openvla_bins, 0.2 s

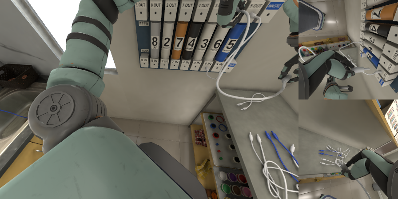R 449 -68 324, 5 58 82, 68 58 -45, 2, tips 15 29 104, 14 49 105, 6 38 53. L 267 -262 296, 85 -37 38, 1 -71 -71, 3, tips 12 -30 104, 20 -45 106, 4 -46 105. Base. Head 40 52. Camera 1486, -2 -60 -80

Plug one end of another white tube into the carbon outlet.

129 128 128 128 128 128 0 128 128 128 128 128 128 128 128 128 130 128 128 128 128 128 0 128 128 128 128 128 128 128 128 128 128 128 128 128 128
